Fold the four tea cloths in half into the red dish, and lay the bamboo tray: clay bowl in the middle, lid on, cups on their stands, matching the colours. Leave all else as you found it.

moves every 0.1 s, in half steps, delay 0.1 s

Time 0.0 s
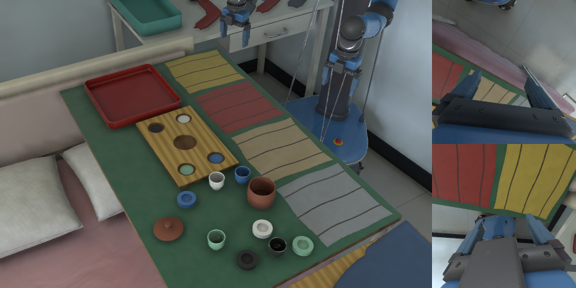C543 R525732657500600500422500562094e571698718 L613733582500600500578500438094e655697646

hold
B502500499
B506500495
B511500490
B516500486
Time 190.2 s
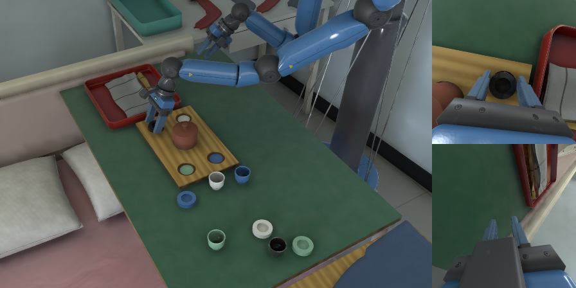C543 R493753665436575483428433481032e598751687 L452766567468593481449500586057e550712580

hold
hold
L502502500500500500515
L502500500
hold
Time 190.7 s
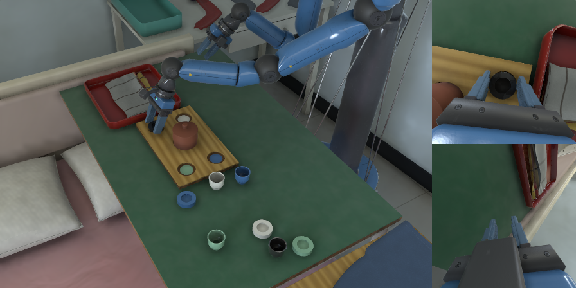C543 R493753665436575483428433481032e598751687 L452766567468593481449500586057e551712580

L500498500
L500490500
L500482500
L500476500
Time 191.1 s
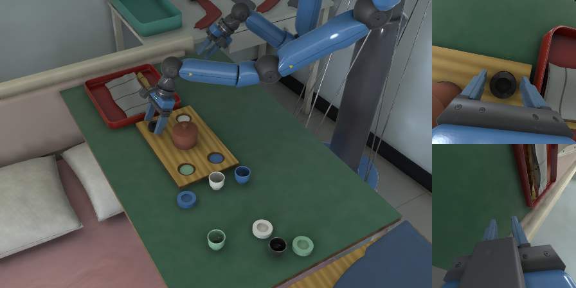C543 R493753665436575483428433481032e598751687 L452765567468593481449500586072e551712580

L500470500
L500468500
L500470500
L500474500
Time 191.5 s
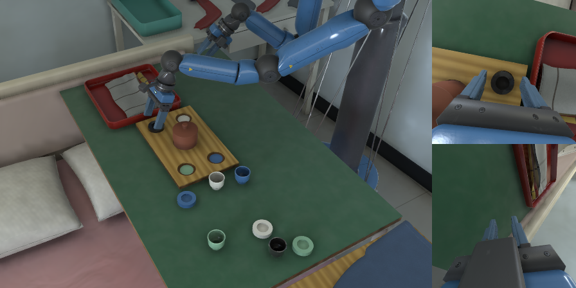C543 R493753665436575483428433481032e598751687 L452759567468593481449500586072e550712580

L500480500
L500488500
hold
hold
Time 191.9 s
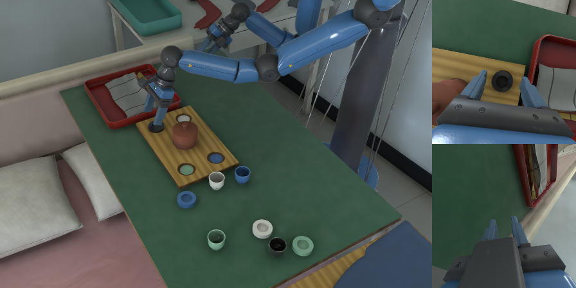C543 R493753665436575483428433481032e598751687 L452756567468593481449500586072e550711580

hold
L501492496
L502484490
L504480486500498500500
L504480486
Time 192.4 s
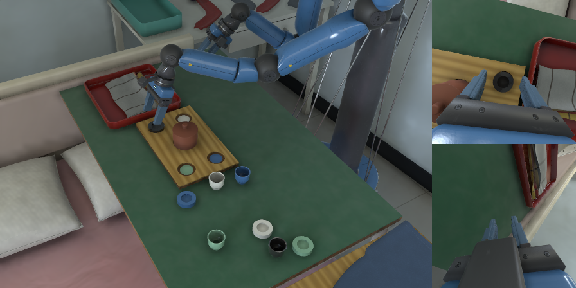C543 R493753665436575483428433481032e598751687 L452753565468593481449500586072e550711579

L505478483500498500500
L505476481500496500500
L508476477
L510476475500496500500
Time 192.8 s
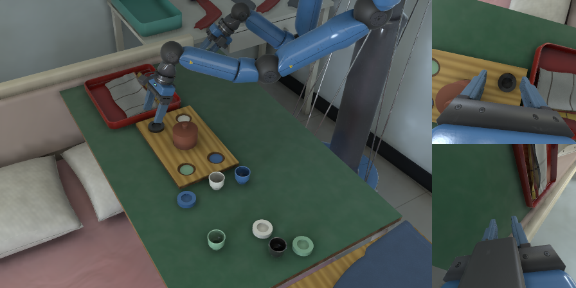C543 R493753665436575483428433481032e598751687 L453748561468593480447500585072e550711578

L514482474
L517486470498496500500
L520490465498494500500
L522494463500492500500
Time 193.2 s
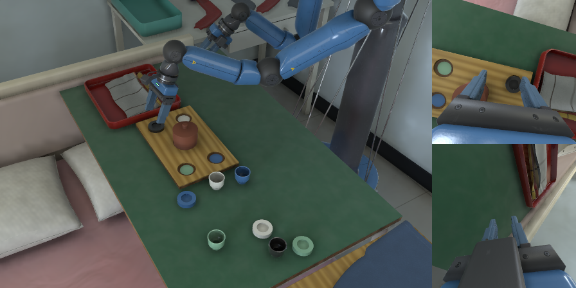C543 R493753665436575483428433481032e598751687 L456745555469593479444500583072e551712575

L527498458500492500500
L532498452500490500500
L537498447500490500500
L540498441500490500500
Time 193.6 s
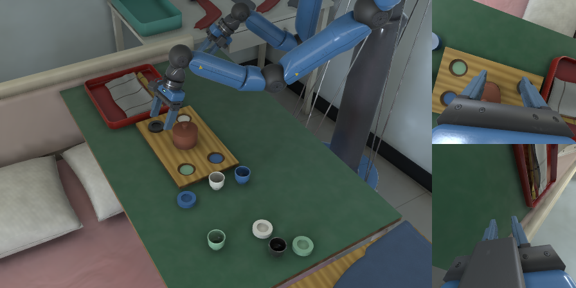C543 R493753665436575483428433481032e598751687 L463744545470593477439500579072e554716571

L544498438500488500500
L549498433500488498497
L552498429500488498500
L554498427500488500497
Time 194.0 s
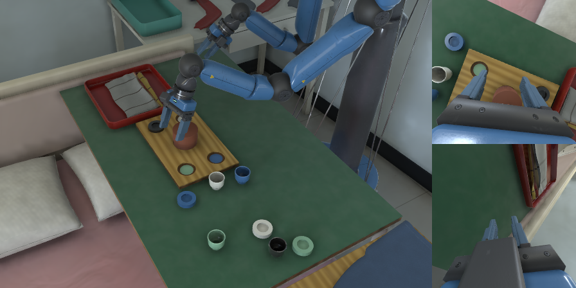C543 R493753665436575483428433481032e598751687 L473744531473593475432500573072e559720565

L554498425500488500500
L554498425500488500500
L556500426498488500500
L556500428498488500500
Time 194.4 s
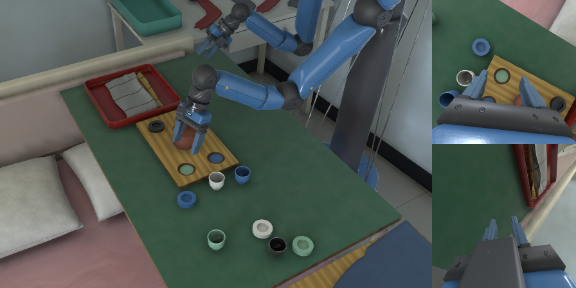C543 R493753665436575483428433481032e598751687 L485743514475593472426499567069e565724558

L558498428500486498500
L560500428500486498500
L562502427500486500500
L564504425500486500500
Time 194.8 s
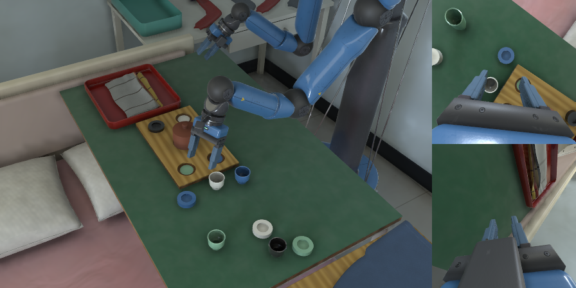C543 R493753665436575483428433481032e598751687 L498743498478593470419500559069e571727552

L566504425500488500500
L568504426498488500500
L568506428498488500500
L568506430500486500500
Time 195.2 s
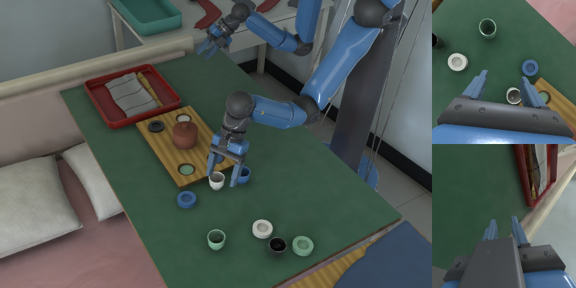C543 R493753665436575483428433481032e598751687 L513745481481593468414500551069e578728545

L565506431500486500500
L563506433500488500500
L558506438500488498500
L554506442500488498500
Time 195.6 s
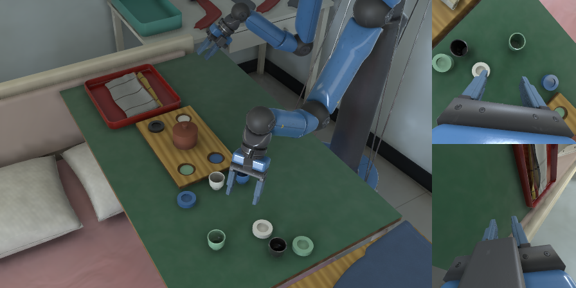C543 R493753665436575483428433481032e598751687 L527746466484593467409500542069e584729539

L549508445498490500500
L544508450498490500500
L537508455500490500500
L531508460500490500500
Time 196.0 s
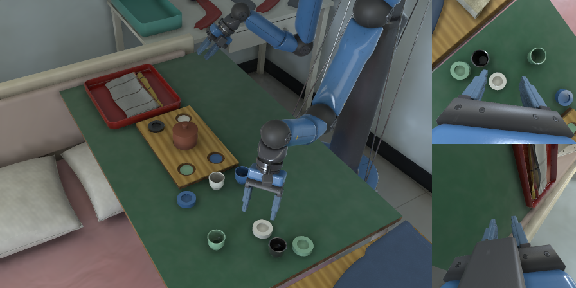C543 R493753665436575483428433481032e598751687 L538748454487593465406500535069e588727534

L528510464500492500500
L523510467498494500500
L521512471498496500500
L518514475500496500500
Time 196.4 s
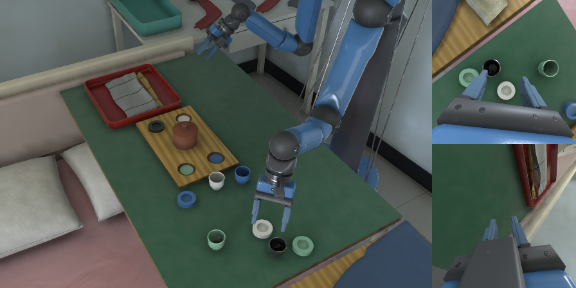C543 R493753665436575483428433481032e598751687 L543751446489593464404500529069e590726530

L518514476500496500500
L515514480500496500500
L513512482
L510512485500498500500
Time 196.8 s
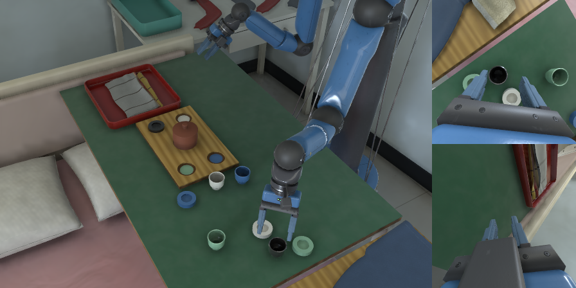C543 R493753665436575483428433481032e598751687 L547754441490593464404500527069e592725528

L508510487498496500500
L508508489
L505504495
hold
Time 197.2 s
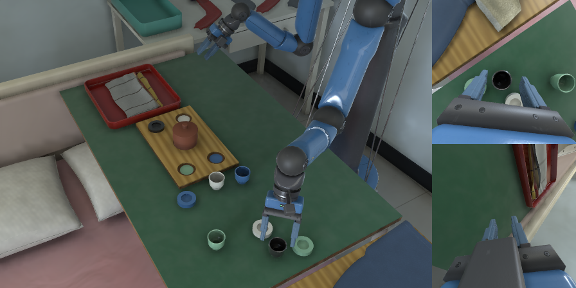C543 R493753665436575483428433481032e598751687 L549756439491593464403501525069e592724526

L500500500
hold
L500500500
L500504500
L500510500
L500514500
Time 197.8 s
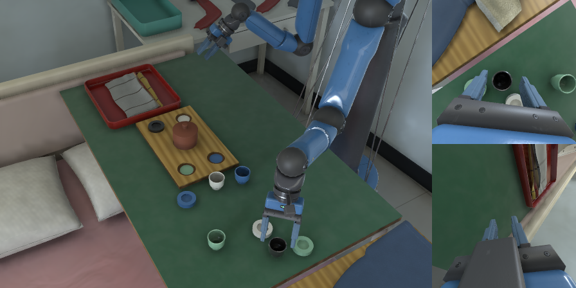C543 R493753665436575483428433481032e598751687 L549757438491593463403501525069e593724526

L502516500
L502516500
L500518500
L500518500
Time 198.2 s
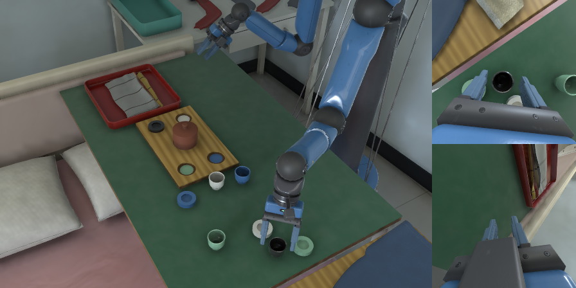C543 R493753665436575483428433481032e598751687 L549761438491593463403501525069e593725527

L500518500
L500516500
L500514502
L500510502
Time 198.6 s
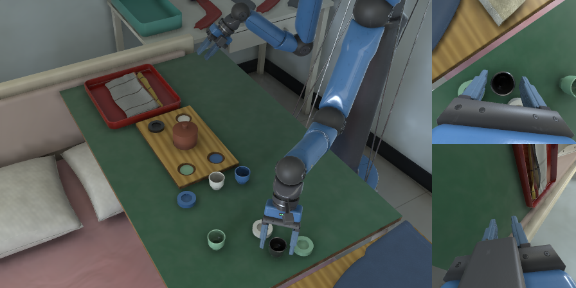C543 R493753665436575483428433481032e598751687 L549765438491593463403501525069e593726528

L500508500
hold
hold
L502498500500500500495
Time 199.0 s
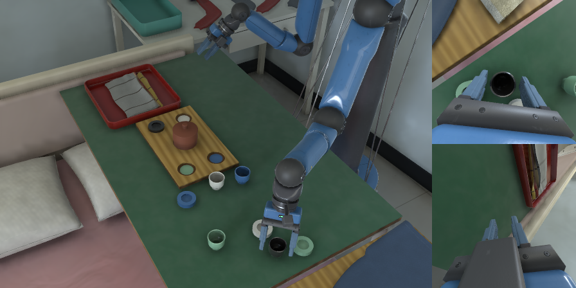C543 R493753665436575483428433481032e598751687 L549766438491593463403501525069e593726528

hold
L500500500
hold
L500500500500500502495
hold
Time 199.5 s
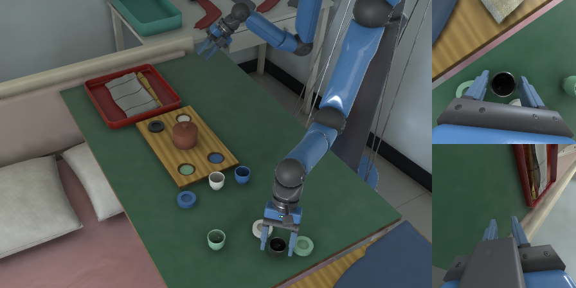C543 R493753665436575483428433481032e598751687 L549766438491593463403501525064e594726528

L500498500500500500495
hold
L500500502500500500495
hold
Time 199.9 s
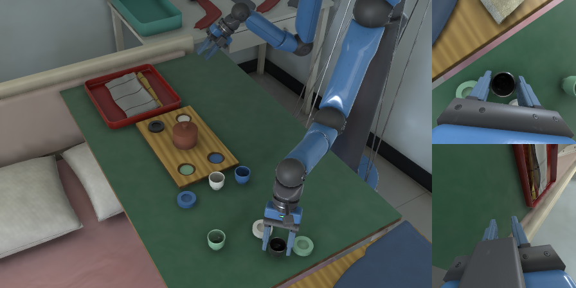C543 R493753665435575483428433481032e598751687 L549766438491593463403500525054e594726528

L500500500502500500495
hold
L500500500
hold
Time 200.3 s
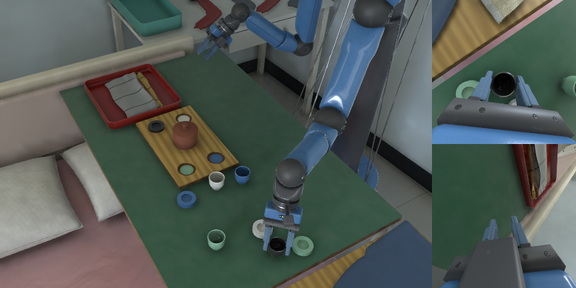C543 R493753665435574483428433481032e598751687 L549766438491593464403500525049e594726528

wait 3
L500502500
hold
hold
L500496502
L500490502
L500484500
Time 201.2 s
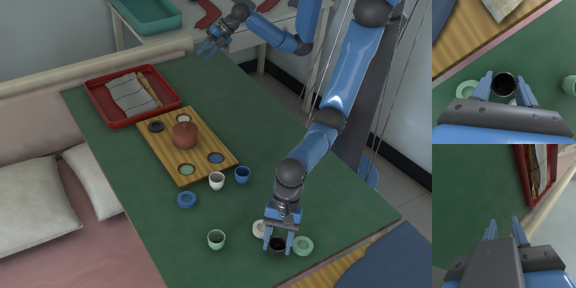C543 R493753665436575483428433481032e598751687 L549766439490593464403500525049e594726528

L500482500
L500482500
L500482500
L500480500
